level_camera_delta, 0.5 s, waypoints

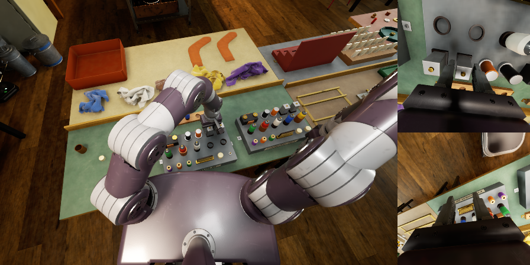R 448 634 263, 1 100 1, -100 1 -1, 41. L 56 762 421, 0 100 0, -97 0 -26, 41. Base. Head 0 62. Camera 866, 0 88 47, 100 0 0

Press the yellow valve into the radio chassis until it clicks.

R500500500500500500500 L499480501500500501500 B500500501 E500500
